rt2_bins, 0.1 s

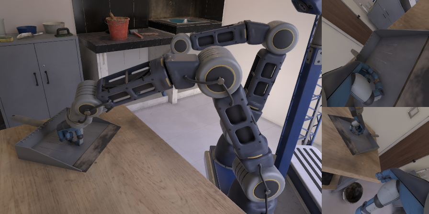R 545 -146 81, 0 0 -100, 100 0 0, 81, tips 13 -10 103, 18 89 104, 3 90 105, -11 90 102. L 765 97 4, 0 0 -100, -91 42 0, 4, tips 14 -26 90, 16 -47 92, 5 -37 55, -8 -35 48. Camera 464 690 451, 4 -89 -45, -100 -6 2

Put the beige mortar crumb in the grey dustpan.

0 128 128 128 128 128 128 0 128 128 128 128 128 128 128 128 128 128 128 128 128 128 128 128 128 128 254 128 128 128 128 128 128 128 128 128 128 128 128
